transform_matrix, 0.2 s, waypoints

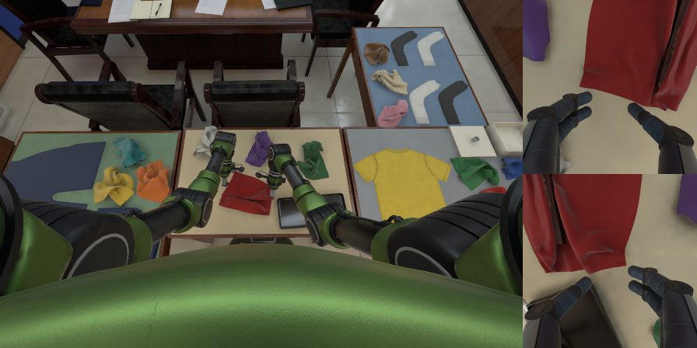R 396 -58 843, 0 0 -100, 99 -17 0, 50, tips 0 -34 145, 12 33 147, -12 33 147. L 451 158 841, 0 0 -100, -98 21 0, 49, tips 0 34 146, 12 -33 147, -12 -33 147. Base. Head 0 69. Camera 90 0 1808, 36 0 -93, 0 -100 0
right matrix: 0.170 0.985 0.000 0.396 0.985 -0.170 0.001 -0.058 0.000 0.000 -1.000 0.843; gripper: 0.050; thumb: 0.000 -0.034 0.145; index: 0.012 0.033 0.147; middle: -0.012 0.033 0.147
left matrix: -0.210 -0.978 0.000 0.451 -0.978 0.210 0.000 0.158 0.000 0.000 -1.000 0.841; gripper: 0.049; thumb: 0.000 0.034 0.146; index: 0.012 -0.033 0.147; middle: -0.012 -0.033 0.147
base: 0.000 0.000 0.000
head: 0.000 1.198

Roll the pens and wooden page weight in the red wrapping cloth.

right matrix: 0.071 0.997 -0.002 0.396 0.997 -0.071 0.000 -0.049 0.000 -0.002 -1.000 0.822; gripper: 0.043; thumb: 0.000 -0.029 0.145; index: 0.012 0.029 0.146; middle: -0.012 0.029 0.146
left matrix: -0.203 -0.979 -0.004 0.454 -0.979 0.203 0.004 0.137 -0.003 0.005 -1.000 0.821; gripper: 0.047; thumb: 0.000 0.033 0.146; index: 0.012 -0.032 0.147; middle: -0.012 -0.032 0.147
base: 0.000 0.001 0.000
head: 0.006 1.198
